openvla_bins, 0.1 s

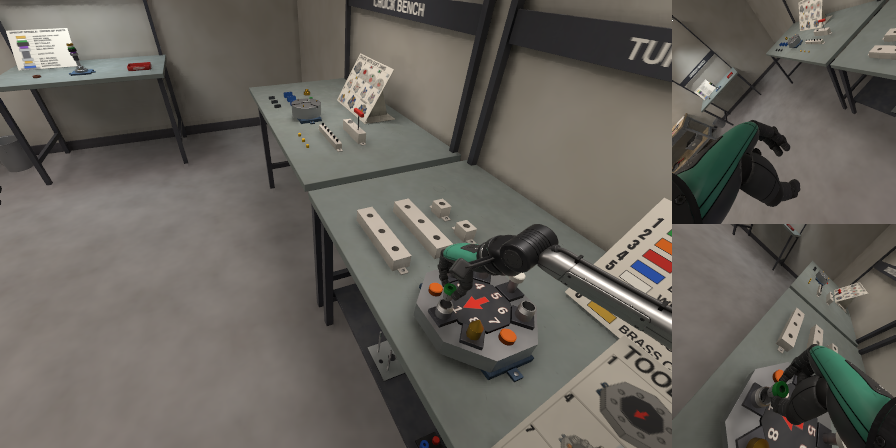R 237 132 681, 0 79 62, -35 -58 74, 10, tips 15 28 124, 15 62 125, 6 45 63, -10 43 56, -22 42 51. L -451 -17 398, 0 79 61, 11 61 -79, 43, tips 15 -17 125, 24 -76 125, 6 -76 125, -10 -41 66, -22 -39 59. Base. Head -6 38. Camera 681, 0 -79 -62

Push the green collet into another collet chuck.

128 129 129 127 129 127 0 128 128 128 128 128 128 128 128 128 128 128 128 128 128 128 128 128 128 128 128 128 115 128 128 128 128 128 128 128 128 128 128 128 128 128 128 128 128 128 128 128 128
